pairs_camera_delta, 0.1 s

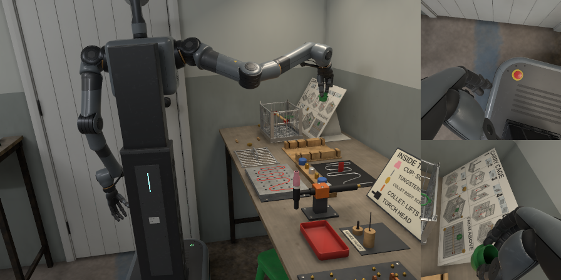R 541 -227 1641, 9 95 29, 49 -29 82, 28, tips 17 21 124, 25 66 125, 6 67 125, -14 43 56. L -443 373 1792, 69 70 -18, 41 -59 -70, 96, tips 17 13 122, 29 -106 123, 6 -107 125, -18 -107 121. Base. Camera 1440, -7 -94 -32

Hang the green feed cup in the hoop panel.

R: position x=-17 y=-6 z=+24 rotation rx=-0.2 ry=-8.5 rz=-3.0 grip=-15 thumb thumb_x=+0 thumb_y=+9 thumb_z=-1 index index_x=+0 index_y=-4 index_z=-1 middle middle_x=+0 middle_y=-6 middle_z=-2 ring ring_x=+0 ring_y=+0 ring_z=+0 | L: middle middle_x=+0 middle_y=+0 middle_z=+0 | base forward=+0 left=+0 turn_left=+0.0
